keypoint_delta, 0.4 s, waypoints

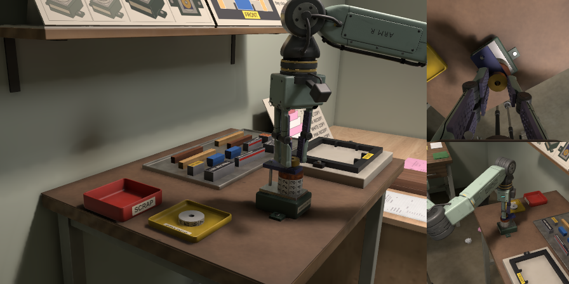R 151 234 754, 0 100 0, 93 0 36, 27. Camera 348, 0 27 96, 100 -1 0

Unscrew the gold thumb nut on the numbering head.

R500500500537500498463500502
